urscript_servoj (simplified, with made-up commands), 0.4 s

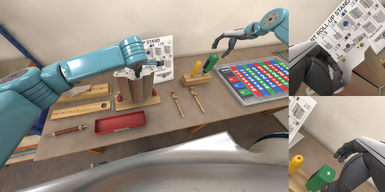R joints 70 74 -61 69 93 -53 -9, 540 -552 264, 4 9 -100, 100 0 4, 66, tips 15 6 124, 24 87 125, 6 87 125. L joints 80 2 -81 92 37 -94 81, 489 -72 246, 1 -1 -100, -100 4 -1, 0, tips 17 -40 105, 20 -50 106, 7 -45 63. Torso joints 360. Base. Camera 118 -17 623, 53 -13 -84, -24 -97 0
right: servoj([1.2238, 1.2914, -1.0700, 1.2036, 1.6178, -0.9311, -0.1508])
right: rq_move(79)
right: set_thumb([0.015, 0.006, 0.124])
right: set_index([0.024, 0.087, 0.125])
right: set_middle([0.006, 0.087, 0.125])
left: servoj([1.3916, 0.0385, -1.4121, 1.6094, 0.6521, -1.6360, 1.4219])
left: rq_move(255)
left: set_thumb([0.017, -0.040, 0.105])
left: set_index([0.020, -0.050, 0.106])
left: set_middle([0.007, -0.045, 0.063])
set_torso([0.360])
set_base([0.000, 0.000, 0.0000])

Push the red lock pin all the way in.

right: servoj([1.2263, 1.2905, -1.0694, 1.2017, 1.6173, -0.9337, -0.1515])
right: set_index([0.024, 0.088, 0.125])
left: servoj([1.4450, 0.0291, -1.3656, 1.6133, 0.7079, -1.6898, 1.3965])
left: rq_move(221)
left: set_thumb([0.017, -0.027, 0.108])
left: set_index([0.018, -0.066, 0.108])
left: set_middle([0.007, -0.044, 0.069])
set_base([0.000, 0.000, 0.0003])
